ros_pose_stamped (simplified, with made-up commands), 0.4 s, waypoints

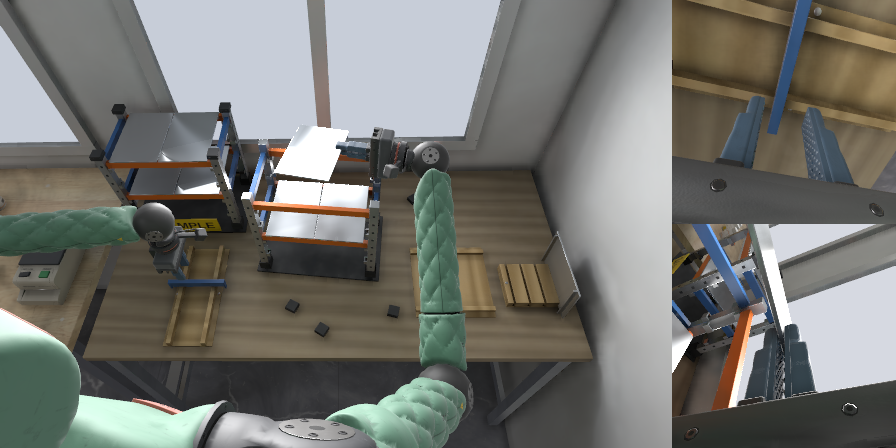R 806 -190 371, 14 99 -2, 13 0 99, 4. L 590 213 110, 0 0 -100, -100 -10 0, 32. Base. Camera 51 -285 1107, 58 9 -81, 11 -99 -3
right_pose: {position: {x: 0.8056, y: -0.1903, z: 0.3708}, orientation: {x: 0.095, y: 0.707, z: 0.700, w: 0.004}}
right_gripper: {position: 0.0036}
left_pose: {position: {x: 0.5899, y: 0.2131, z: 0.1095}, orientation: {x: -0.741, y: 0.671, z: 0.002, w: 0.001}}
left_gripper: {position: 0.0324}
base: {forward: 0.0000, left: 0.0000, turn_left: 0.000}

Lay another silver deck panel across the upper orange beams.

right_pose: {position: {x: 0.8056, y: -0.1361, z: 0.3404}, orientation: {x: 0.015, y: 0.708, z: 0.706, w: -0.011}}
right_gripper: {position: 0.0000}
left_pose: {position: {x: 0.5899, y: 0.2137, z: 0.1093}, orientation: {x: -0.741, y: 0.671, z: 0.002, w: 0.001}}
